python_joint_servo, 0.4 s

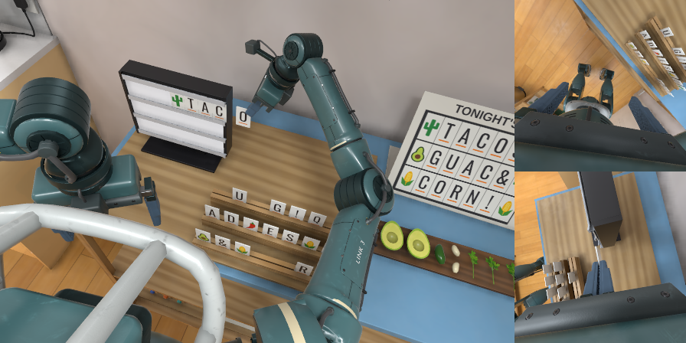R joints 85 42 -55 62 89 -96 -39, 607 -294 264, 23 39 -89, 85 -52 -1, 1. L joints 131 15 -83 100 -48 98 -89, 289 -7 380, 0 0 -100, 0 -100 0, 110. Torso joints 418. Base. Camera 15 -125 832, 57 -19 -80, -24 -97 7
right.servo_j([1.484, 0.735, -0.954, 1.089, 1.552, -1.678, -0.676])
right.gripper.move(0.001)
left.servo_j([2.282, 0.258, -1.455, 1.754, -0.834, 1.704, -1.550])
left.gripper.move(0.110)
torso.move(0.418)
base.move(0.000, 0.000, 0.000)

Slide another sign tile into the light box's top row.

right.servo_j([1.504, 0.716, -0.999, 1.076, 1.566, -1.648, -0.665])
right.gripper.move(0.000)
left.servo_j([2.283, 0.259, -1.454, 1.752, -0.833, 1.705, -1.552])
torso.move(0.417)
